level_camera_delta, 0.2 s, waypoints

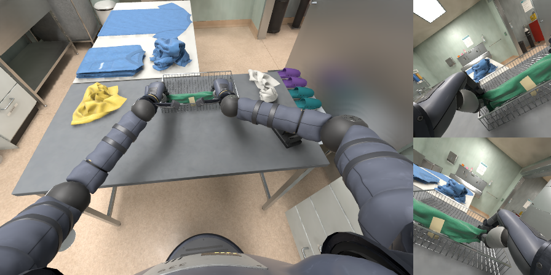R 36 516 610, -15 84 52, -2 -53 85, 0, tips 14 47 123, 25 53 126, 5 49 125, -13 47 121, -28 49 109. L -176 516 591, 11 84 53, 6 53 -85, 0, tips 14 -38 125, 21 -51 126, 4 -50 126, -13 -47 121, -28 -49 109. Base. Head -6 54. Camera 1438, 0 81 58, 100 0 0

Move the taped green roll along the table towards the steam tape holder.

R501503492500501501500t505524487i495481491m500493496l500501500 L501503493t504468485i498520491m500509495r500500500l500500500 B500500500 E499500
